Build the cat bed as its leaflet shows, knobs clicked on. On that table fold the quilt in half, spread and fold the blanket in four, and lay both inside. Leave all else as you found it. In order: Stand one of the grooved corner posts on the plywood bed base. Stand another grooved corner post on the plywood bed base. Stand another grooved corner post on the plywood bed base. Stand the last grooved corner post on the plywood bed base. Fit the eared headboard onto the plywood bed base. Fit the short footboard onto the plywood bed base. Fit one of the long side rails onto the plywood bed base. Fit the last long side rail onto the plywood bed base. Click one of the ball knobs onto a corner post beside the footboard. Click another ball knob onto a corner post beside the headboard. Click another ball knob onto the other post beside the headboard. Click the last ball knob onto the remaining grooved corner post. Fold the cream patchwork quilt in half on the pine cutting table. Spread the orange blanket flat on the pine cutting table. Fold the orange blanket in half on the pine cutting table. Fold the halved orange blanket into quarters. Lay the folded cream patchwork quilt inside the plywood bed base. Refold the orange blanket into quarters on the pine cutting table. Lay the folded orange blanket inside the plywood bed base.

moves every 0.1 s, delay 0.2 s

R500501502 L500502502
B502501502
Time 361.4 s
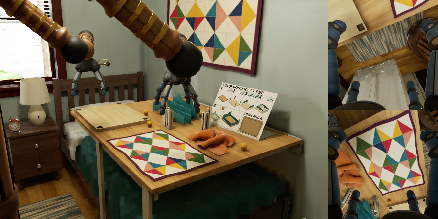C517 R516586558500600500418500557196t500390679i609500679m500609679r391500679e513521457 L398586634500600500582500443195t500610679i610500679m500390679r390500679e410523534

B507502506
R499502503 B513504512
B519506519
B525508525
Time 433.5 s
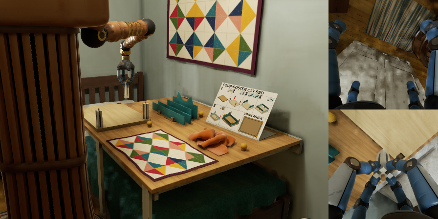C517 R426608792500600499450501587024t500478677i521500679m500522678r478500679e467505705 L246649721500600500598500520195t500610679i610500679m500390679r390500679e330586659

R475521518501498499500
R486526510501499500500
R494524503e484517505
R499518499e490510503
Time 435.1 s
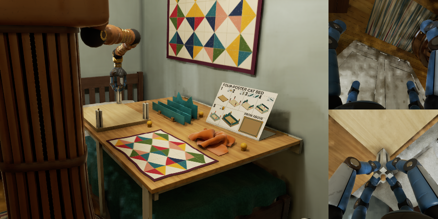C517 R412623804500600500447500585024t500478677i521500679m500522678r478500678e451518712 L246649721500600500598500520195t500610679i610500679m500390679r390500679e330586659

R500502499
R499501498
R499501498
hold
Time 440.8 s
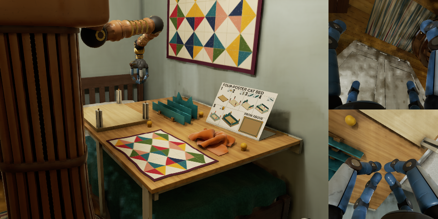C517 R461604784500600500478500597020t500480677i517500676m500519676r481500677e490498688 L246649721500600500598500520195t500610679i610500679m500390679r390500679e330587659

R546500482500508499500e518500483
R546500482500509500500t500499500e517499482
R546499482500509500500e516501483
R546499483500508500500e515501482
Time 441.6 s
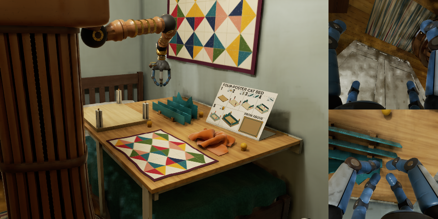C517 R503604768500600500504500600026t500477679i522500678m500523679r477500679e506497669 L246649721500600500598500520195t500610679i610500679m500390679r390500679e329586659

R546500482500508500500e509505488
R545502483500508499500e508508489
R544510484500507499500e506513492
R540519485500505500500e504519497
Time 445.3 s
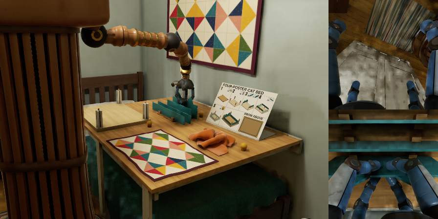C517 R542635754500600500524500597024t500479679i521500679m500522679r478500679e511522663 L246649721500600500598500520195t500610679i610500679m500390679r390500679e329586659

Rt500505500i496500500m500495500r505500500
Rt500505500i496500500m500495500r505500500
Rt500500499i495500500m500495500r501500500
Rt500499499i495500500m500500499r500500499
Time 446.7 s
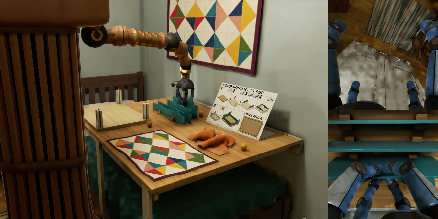C517 R542635754500600500524500597005t500489677i511499676m498513677r487503677e511522663 L246649721500600500598500520195t500610679i610500679m500390679r390500679e329586659

R499486498
R499482498
R497478498e501486500
R496476498i472504479r532492476e501483500
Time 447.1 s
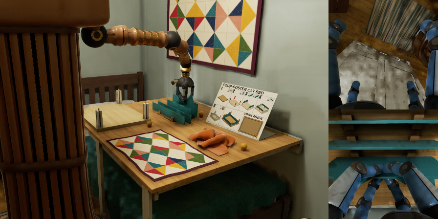C517 R541630754500600500524500597005t500489677i511499676m498513677r487503677e512518661 L246649721500600500598500520195t500610679i610500679m500390679r390500679e329586659

R495476498e502482500
R494476498
R492475499
R491477498t499522485i472505479r532491476
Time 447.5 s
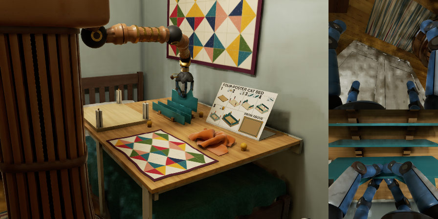C517 R540619754500600500524500597005t500489677i511499676m498513677r487503677e513510659 L246649721500600500598500520195t500610679i610500679m500390679r390500679e329586659

R493479497
R494482498
R495486498
R496490498t499522485i472506479m505468476r532490476
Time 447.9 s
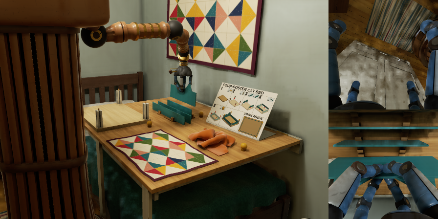C517 R537610753500600500524500597005t500489677i511499676m498513677r487503677e514504657 L246649721500600500598500520195t500610679i610500679m500390679r390500679e329586659

R497495498t499522485e497495505
Rt499522485i472507479
Rt499522485r532489476
Rt499522486
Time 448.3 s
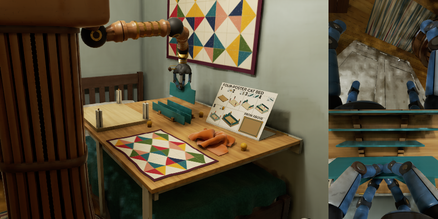C517 R536607753500600500524500597005t500489677i511499676m498513677r487502677e514501657 L246649721500600500598500520195t500610679i610500679m500390679r390500679e329586659

R499498499t499522486
R494496500500499500500t499522485
R487493502500497500500t499522485i472508479r532488476
R479489505500495499500t499522485
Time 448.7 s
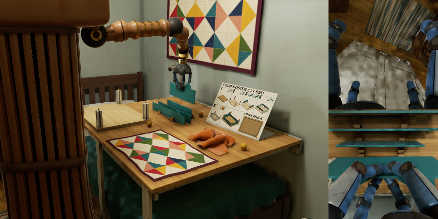C517 R535607754500600500524500597005t500489678i511499676m498513677r487502677e514501657 L246649721500600500598500520195t500610679i610500679m500390679r390500679e329586659

R473485506500495499500t499522485m506468476
R467482508500494500500t498522485e493488509
R464481509500492501500t498522485r532487476e491486511
R462481509500492501500t498522485i472509479e490486513
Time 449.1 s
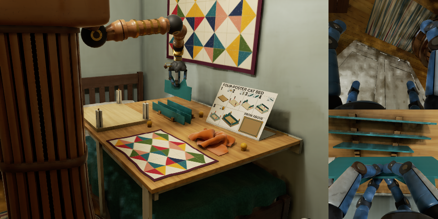C517 R524601757501600500516500599005t500489678i511499676m498513677r487502677e512496659 L246649721500600500598500520195t500610679i610500679m500390679r390500679e329586659

R460483508500492500500t498522485
R458489507500490500500t498522485
R457496504500487500500t498522485r532486476e491496513
R457499504501486500500t498522485e491495512
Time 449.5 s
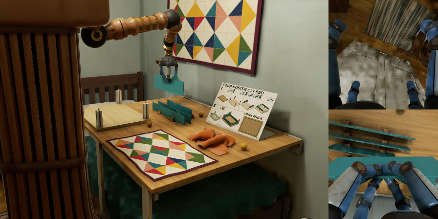C517 R506594762501600500502500600005t500489678i511499676m498513677r487502677e509490662 L246649721500600500598500520195t500610679i610500679m500390679r390500679e329586659

R456499503501487500500t498522485e491497513
R456499502500487500500t498522485i473510479m507468476e490499514
R456500503500486500500t498522485e489500515
R456500503500487501500t498522485r532485475e488500516
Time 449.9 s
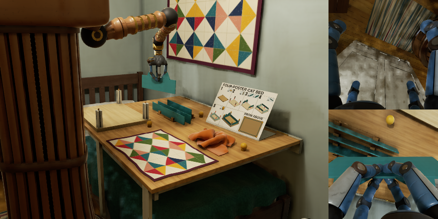C517 R487594764501600501481499598005t500489678i511499676m498513677r487502677e506488667 L246649721500600500598500520195t500610679i610500679m500390679r390500679e329586659

R456500503501487501500t498522485e487500518
R457499503501487500500t498522485
R456499503501487500500t498522485
R456500503500486500500t498522485i473511479r532484475e484502519
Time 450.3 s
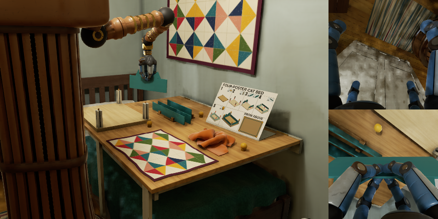C517 R468594767501600502461499592005t500489678i511499676m498513677r487502677e501487673 L246649721500600500598500520195t500610679i610500679m500390679r390500679e329586659

R455500503500486500500t498522485e482500520
R456500504501487500500t498522485e482502520
R456500503501487500500t498522485m508468476e482505520
R456500502501487500500t498522485r532483475e480505521
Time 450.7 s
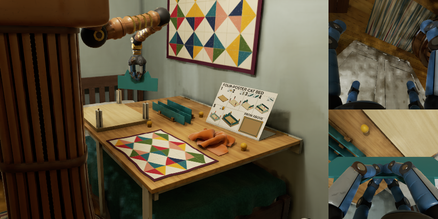C517 R449595770501600503443498582005t500489678i511499676m498513677r487502677e495488681 L246649721500600500598500520195t500610679i610500679m500390679r390500679e330586659

R456499503501487500500t498522485i473512479e479503520
R457499503501487500500t498522485e477503521
R456500503501487500500t497522485e477504520
R456500503501486500500t497522485e475506521
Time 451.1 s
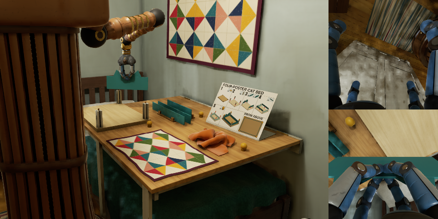C517 R430595772500600503427498568005t500489678i511499676m498513677r487502677e486489689 L246649721500600500598500520195t500610679i610500679m500390679r390500679e330586659

R456499503500486500500t497522485r532482475e474506520
R457499503501487500500t497522485e473506520
R457500503501487500500t497522485e473507519
R456500502501487500500t497522485i473513479e471507519
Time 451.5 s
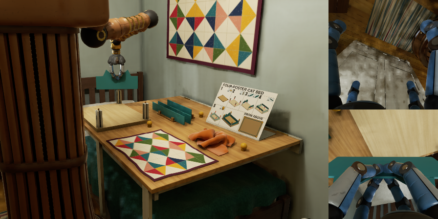C517 R410595775500600504414498551005t500489678i511499676m498513677r487502677e476491698 L246649721500600500598500520195t500610679i610500679m500390679r390500679e330587659

R456500502501487500500t497522485m509468476e470507518
R457500503501487500500t497522485e468508518
R458502504501487500500t497522485e469509516
R465508505501491500500t497522485e470511515
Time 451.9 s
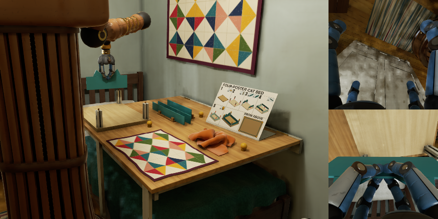C517 R391595777499600504406498533005t500489678i511499676m498513677r487502677e464493705 L246649721500600500598500520195t500610679i610500679m500390679r390500679e330587659

R474514505501496500500t497522485e474514513
R484515505t497522485e481512509
R490512504t497522485i473514479m511469477
R495506501t497522485
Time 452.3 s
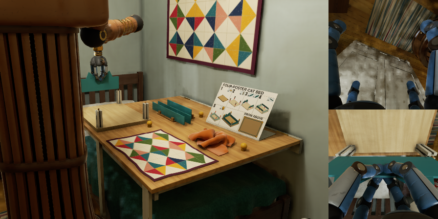C517 R379600780500600505403498524004t500489678i511499676m497512677r487501678e454498710 L246649721500600500598500520195t500610679i610500679m500390679r390500679e330587659

R498501499t497522485
Rt497522484
R499499498500499500500t497522484m512469477
Rt497522484
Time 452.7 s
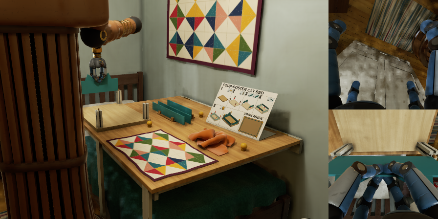C517 R378602781499600505403498525004t500489678i511499676m497512677r487501678e453499711 L246649721500600500598500520195t500610679i610500679m500390679r390500679e330587659

Rt496522485
Rt496522485
R499500499t496522485
R499500500t496522485m513470477
R499500500499500499500t496522485i473515479
R499500500499499499500t496522485
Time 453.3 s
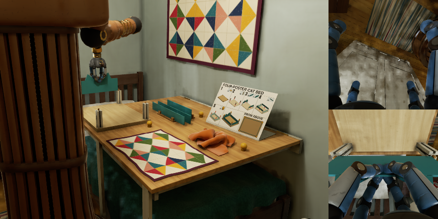C517 R378602781499600505403498524004t500489677i511499676m497512677r487501678e453500711 L246649721500600500598500520195t500610679i610500679m500390679r390500679e330587659

Rt496522485
Rt496522485
Rt496522485r533482474
Rt496522485m514470477
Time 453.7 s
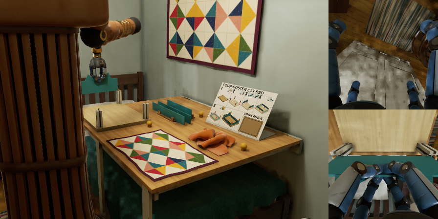C517 R378602782500600504403499523004t500489677i511499676m497512677r487501678e452500712 L246649721500600500598500520195t500610679i610500679m500390679r390500679e330587659

Rt496522485
Rt496522485
Rt496522485
R499500498t496522485
Rt496522485m515470477
Rt496522485
Rt495522485i473516479
Rt495522485
R499500498t495522485
R499501498t495522485
R499503498t495522485m516470477
R499504499t495522485
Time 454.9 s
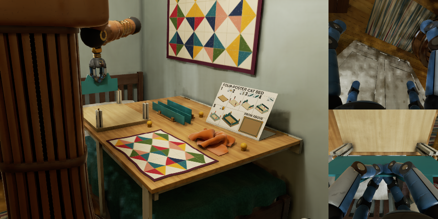C517 R378602781500600504403499523004t500489677i511499676m497512677r487501678e452500712 L246649721500600500598500520195t500610679i610500679m500390679r390500679e330587659

R499505499t495522485
R499505498t495522485
R499504498t495522485
R499503499t495522485m517470477
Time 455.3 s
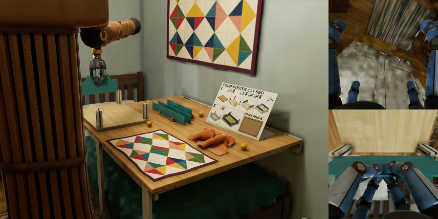C517 R378605781500600504403499523004t500489677i511499676m498512677r487501678e452502712 L246649721500600500598500520195t500610679i610500679m500390679r390500679e330587659

Rt495522485
Rt495522485
Rt495522485i473517479
Rt495522485
Rt495522485
R499501498t495522485m518470477
R499503498t495522485
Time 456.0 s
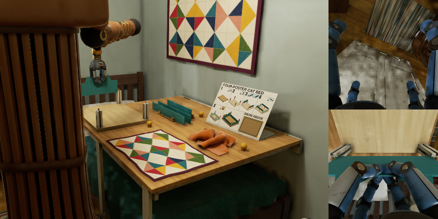C517 R378606782500600504403499523004t500489677i511499677m498512677r487501678e451503712 L246649721500600500598500520195t500610679i610500679m500390679r390500679e330587659

R499506499t494522485
R500508499t494522485
R500510498t494522485
R499512498t494522485e493506503
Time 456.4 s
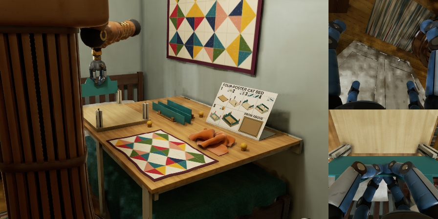C517 R378608782500600504403499523004t500489677i511499677m498512677r487501678e451504712 L246649721500600500598500520195t500610679i610500679m500390679r390500679e330587659

R499514498t494522485e493508503
R499514498t494522485m519470477e495510502
R500514499t494522485e495510502
R500513499t494522485e493508503
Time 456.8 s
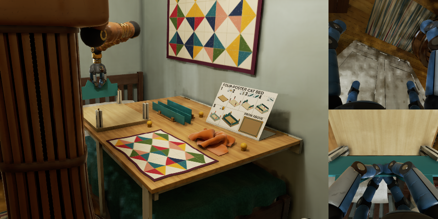C517 R377615781500600504403499523004t500489677i511499677m498512677r487502677e450508713 L246649721500600500598500520195t500610679i610500679m500390679r390500679e330587659

R499513499t494522485
R499513498t494522485
R499513498t494522485
R499513499t494522485
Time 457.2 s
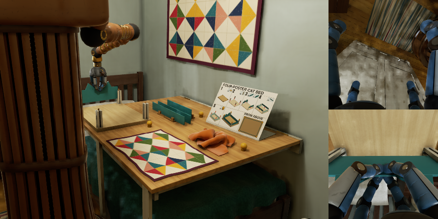C517 R378621781500600504403499523004t500489677i511499677m498512677r487502677e449511713 L246649721500600500598500520195t500610679i610500679m500390679r390500679e330586659

R499514499t494522485
R500514499t494522485
R499512498t494522485
R499511498t494522485e493505502
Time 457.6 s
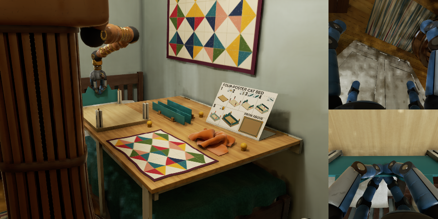C517 R378627782500600504403499523004t500489677i511499677m498512677r487501677e448516713 L246649721500600500598500520195t500610679i610500679m500390679r390500679e330586659

R499509499t494522485
R500506499t494522485
R500505498t493522485
Rt493522485
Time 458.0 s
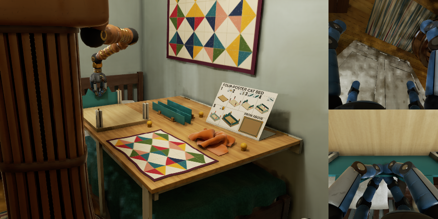C517 R377630782500600504403499523004t500489677i511499676m498512677r487502677e447517714 L246649721500600500598500520195t500610679i610500679m500390679r390500679e330586659

Rt493522485
Rt493522485
Rt493522485
Rt497512493i485507490m509483489r519491488
R500502498t500501500i499500500m500499500r501500500
R500501498t500499500i501500500m500501500r499500500
Rt500499500i502501500m501501500r499500500
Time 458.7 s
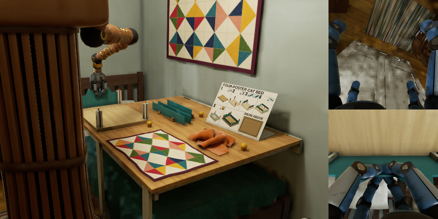C517 R377630782500600504403499523005t500488678i511499677m497512677r486502678e447517714 L246649721500600500598500520195t500610679i610500679m500390679r390500679e330586659

Rt500498499i502501499m501501499r499499499
Rt500498499i502501499m501502499r498499499
Rt500491500i509501501m502508500r492498500
Rt500489501i511501502m503510501r491497501
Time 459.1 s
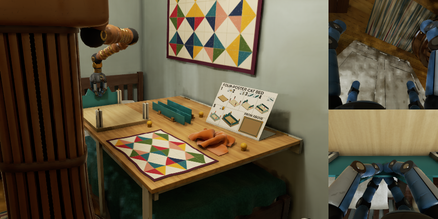C517 R377630782500600504403499523010t500486678i514499677m497516678r484503678e447517714 L246649721500600500598500520195t500610679i610500679m500390679r390500679e330586659

Rt500492501i508501502m502507501r493498501
Rt500498501m501503501r498499501
hold
hold
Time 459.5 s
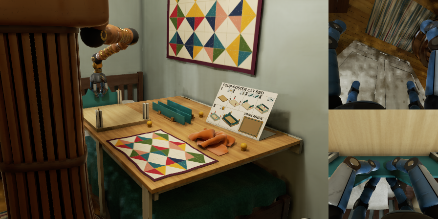C517 R378630781500600504403499523029t500475678i524500678m499524678r475500679e447517714 L246649721500600500598500520195t500610679i610500679m500390679r390500679e330586659

R499499499
R499492499
R499484499
R500475498
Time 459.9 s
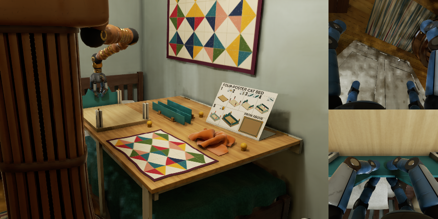C517 R377629782500600504403499523028t500476679i524500678m500524679r476500679e448516713 L246649721500600500598500520195t500610679i610500679m500390679r390500679e330586659

R500466498e502479500 Le499498503
R503459497500501500500e505473498
R509459494499502500500e511474495
R524471489499507500500e522481491
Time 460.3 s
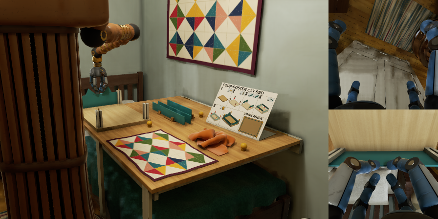C517 R378615781500600504403499524028t500476679i524500678m500524679r476500679e451507712 L246649721500600500598500520195t500610679i610500679m500390679r390500679e330586659

R537486484499512500500e530485487
R544495480498514500500e534489484
R545498480498514500500e533490483
R545499480499514500500e534493481
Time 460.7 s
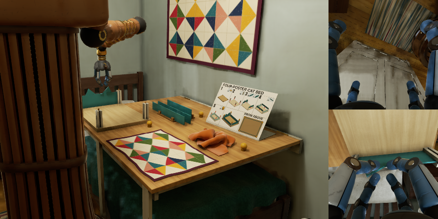C517 R393606775500600503408499538028t500476679i524500678m500524679r476500679e465498706 L246649721500600500598500520195t500610679i610500679m500390679r390500679e330586659

R544498480499514500500e533494480
R544498480498514500500e530491479
R544498480498514500500e529492478
R544499480498514500500e528493477
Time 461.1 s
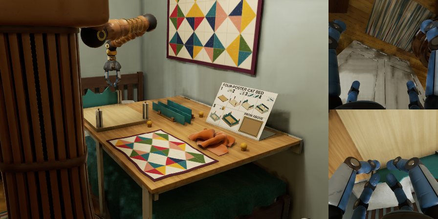C517 R410605767500600502417499555028t500476679i524500678m500524679r476500679e477495698 L246649721500600500598500520195t500610679i610500679m500390679r390500679e330586659

R545499481499513500500e527492476
R546500483499513500500e525494476
R546501486499514500500e523497477
R546503491499515500500e520499479
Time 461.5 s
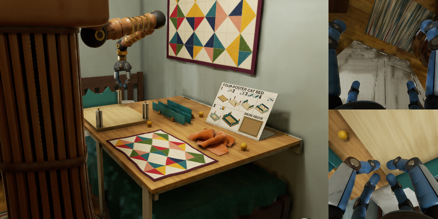C517 R433605757500600501432499573028t500476679i524500678m500524679r476500679e493490683 L246649721500600500598500520195t500610679i610500679m500390679r390500679e330586659

R547505495499515500500e517500481
R548506496500515500500e516501481
R548505496500515499500
R548505496500515499500
